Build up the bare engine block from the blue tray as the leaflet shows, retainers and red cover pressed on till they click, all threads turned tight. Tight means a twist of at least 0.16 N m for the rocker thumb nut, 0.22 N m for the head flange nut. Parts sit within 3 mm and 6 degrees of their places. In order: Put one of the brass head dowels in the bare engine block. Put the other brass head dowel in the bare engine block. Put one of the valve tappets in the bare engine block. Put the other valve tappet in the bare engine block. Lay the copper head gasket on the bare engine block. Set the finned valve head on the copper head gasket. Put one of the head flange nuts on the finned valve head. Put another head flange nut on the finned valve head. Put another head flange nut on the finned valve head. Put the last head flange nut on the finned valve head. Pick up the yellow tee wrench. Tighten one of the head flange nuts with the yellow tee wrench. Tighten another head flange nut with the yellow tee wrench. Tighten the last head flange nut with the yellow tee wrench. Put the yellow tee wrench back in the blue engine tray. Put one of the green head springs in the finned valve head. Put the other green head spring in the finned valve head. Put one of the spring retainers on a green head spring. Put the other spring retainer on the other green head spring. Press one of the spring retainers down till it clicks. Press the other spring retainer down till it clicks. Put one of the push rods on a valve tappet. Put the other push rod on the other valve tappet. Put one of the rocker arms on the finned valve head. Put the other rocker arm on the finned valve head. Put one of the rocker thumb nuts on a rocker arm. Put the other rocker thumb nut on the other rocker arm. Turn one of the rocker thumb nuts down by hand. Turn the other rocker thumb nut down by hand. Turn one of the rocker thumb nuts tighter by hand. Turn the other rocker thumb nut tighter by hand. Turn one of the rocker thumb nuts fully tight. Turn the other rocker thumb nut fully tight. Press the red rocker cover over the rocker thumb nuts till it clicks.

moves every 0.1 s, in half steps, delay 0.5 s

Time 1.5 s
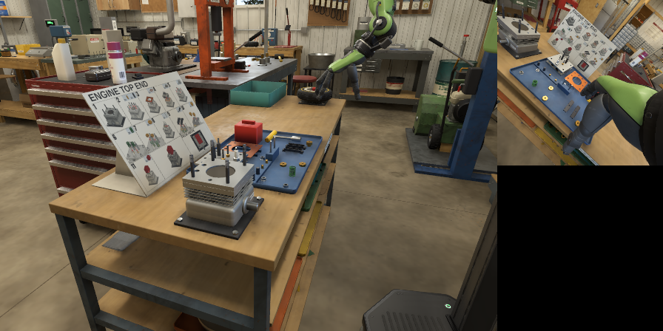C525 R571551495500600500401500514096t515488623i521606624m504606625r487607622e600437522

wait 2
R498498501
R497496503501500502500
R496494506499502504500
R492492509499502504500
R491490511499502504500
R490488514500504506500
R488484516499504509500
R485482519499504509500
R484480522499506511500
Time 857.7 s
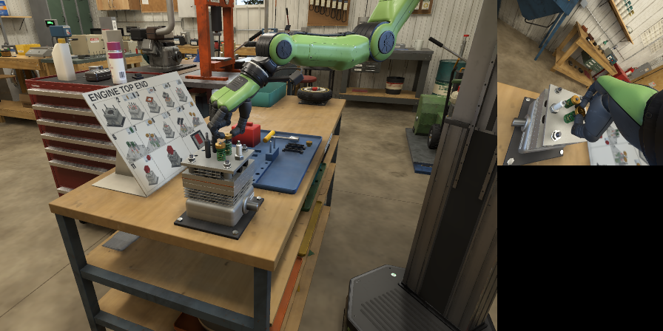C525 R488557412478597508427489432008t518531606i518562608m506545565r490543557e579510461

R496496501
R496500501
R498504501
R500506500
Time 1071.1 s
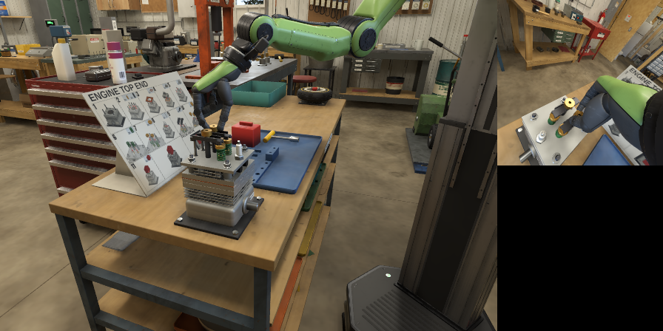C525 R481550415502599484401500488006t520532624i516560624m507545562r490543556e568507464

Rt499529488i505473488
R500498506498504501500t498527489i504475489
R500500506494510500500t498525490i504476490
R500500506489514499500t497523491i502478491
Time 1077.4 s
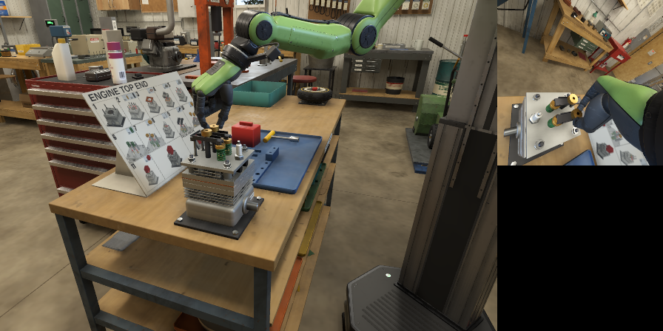C525 R481550416495599509412500453006t514532624i516561624m506544568r490541560e567506461

R498498501484526495500t508527489i504476490r500501499
R499498503484526495500i504477491
R499500503482526495500t509526490i504478491
R499500503480526498500t509525491i504478491
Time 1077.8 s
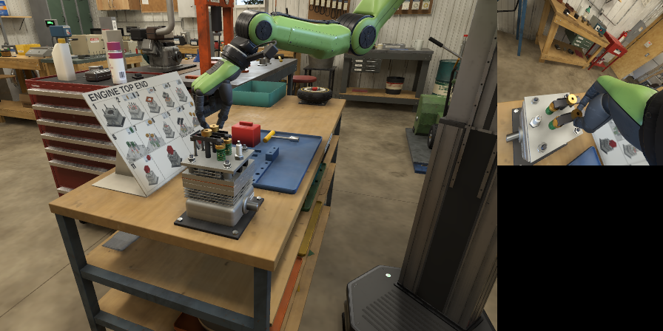C525 R481550416499600503408500461006t512532624i516562625m507544564r490542557e567506461

R499500503480526498500t509524491
R499500503480524498500i504479491
R501500502481524500500
R501500502479524500500t510526490i504477490
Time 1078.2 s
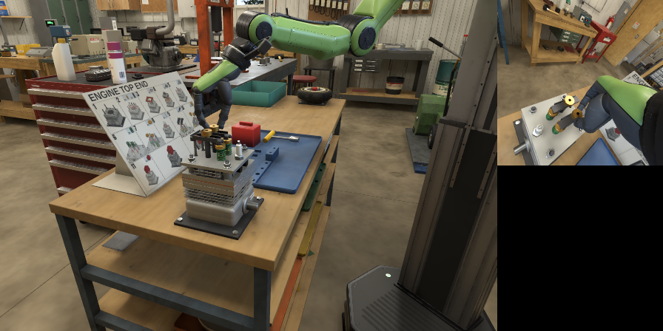C525 R481550416503600491402501479007t512532624i515562625m507545563r490543556e567506462

R501502502477524501500t510529488i504474488
R500500500480522502500t511531487i505472487
R500500500482518502500i505473488
R500500500486512502500t511530487
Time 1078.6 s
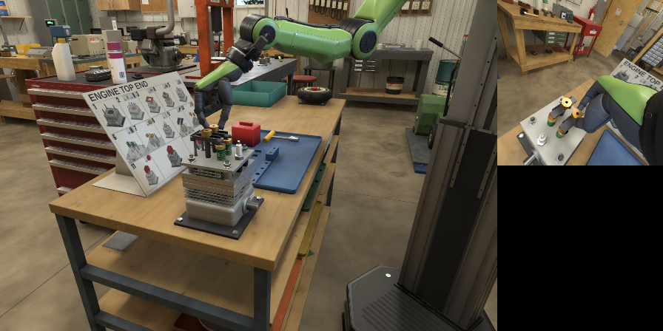C525 R481550416501597477400500497007t512532624i516562625m507545563r490543556e569508465

hold
R497500497
R497500497t512528488
hold
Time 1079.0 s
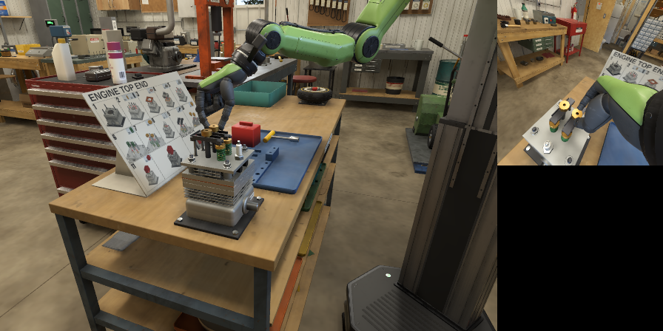C525 R481550417495592462401501514006t511532624i516562625m507545563r490543556e572512468

Rt507515496i502486495
Rt499500500i500499500
Rt500499500i500501500
Rt501498500i500502500
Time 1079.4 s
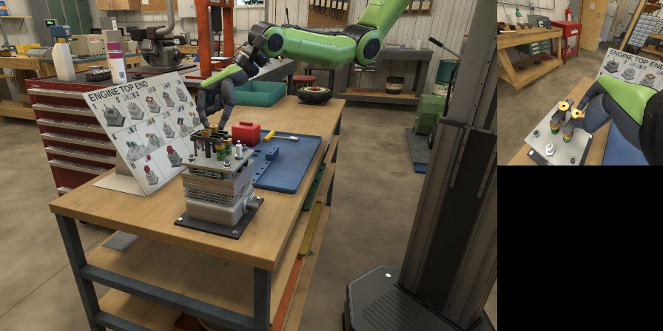C525 R481550417494591460401500517006t511532623i516562625m507545563r490543556e573512469

Rt502497500i500503500
Rt503494500i500505500m500499503r500499502
Rt505494500i499504500m500499507r500498506
Rt505495501m500498507r500497507
Rt505496501m500500506r500499506
Rt503498501m500500505r500500504
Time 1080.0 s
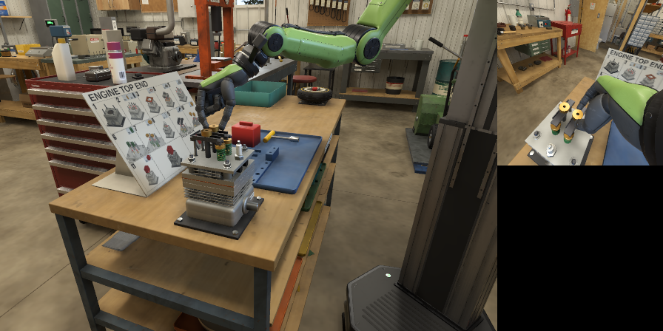C525 R481550416493591460401500517010t509530624i516564625m507545563r490543556e573512469

R500500500504496499500t500501500m500500502
R499500498510490499500m500500502r500500502
R499498496516484499500t498502500
R499498496522478497500
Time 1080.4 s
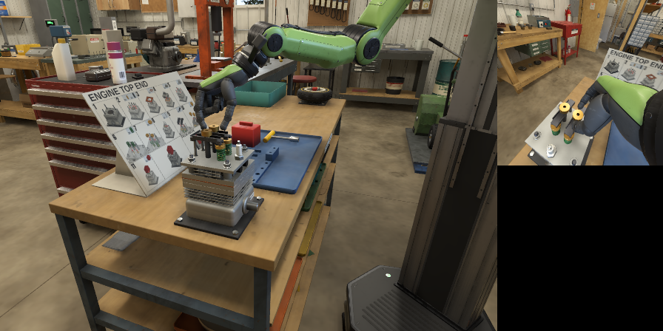C525 R481550416493591459401500517018t515523624i516569625m507543570r490540562e573512469

R499498496525474498500t498501500i499500500
R499498496525472500500
R498498494523470501500
R498498494521470502500
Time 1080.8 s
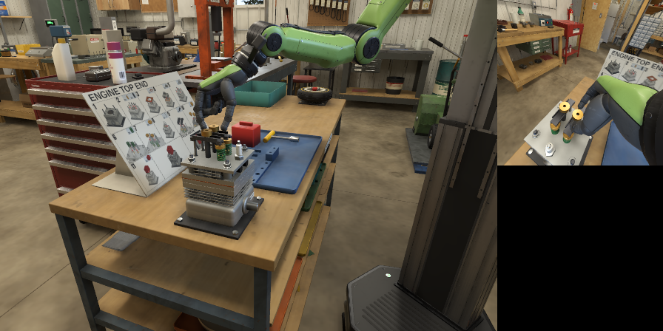C525 R481550416496593464401500512018t516523624i516569625m507543573r490541566e572511467

R501498496522470503500
R501500496521470506500
R501500496519470507500
R501500496519470507500
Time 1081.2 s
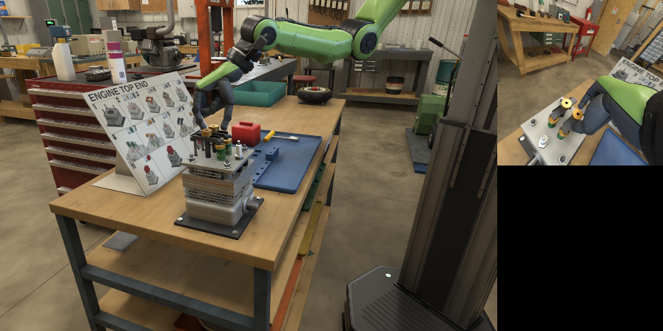C525 R481550416501598479400500495017t515524624i515569625m507543574r490541566e569509465

R501498496517472507500
R501500497514478506500
R501500497508486504500
hold
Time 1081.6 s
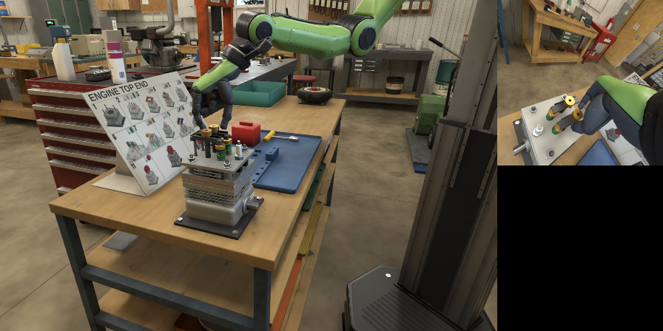C525 R481550416501600495404500473017t515524624i515569625m507543574r490541566e567506462

R502500499
hold
hold
Rt500505500i500496500
